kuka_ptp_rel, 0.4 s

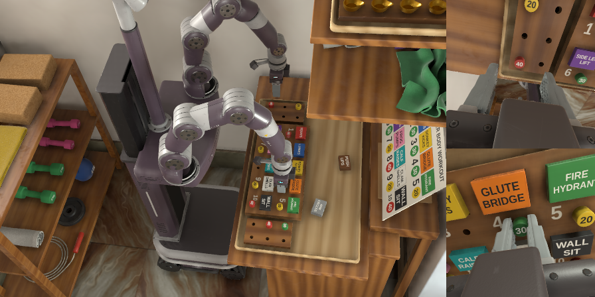R joints -11 25 33 102 1 20 10, 397 -124 823, -1 0 -100, 0 -100 0, 20. L joints 16 4 30 117 1 30 -17, 340 266 918, -1 -1 -100, 0 -100 1, 60. Torso joints 669. Base. Camera 514 -1093 2443, -18 56 -81, 98 17 -10

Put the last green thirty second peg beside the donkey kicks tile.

R: PTP_REL {A1 -0.03, A2 -0.28, A3 -0.18, A4 0.05, A5 -0.05, A6 0.37, A7 0.08}
R: GRIP(36.1)
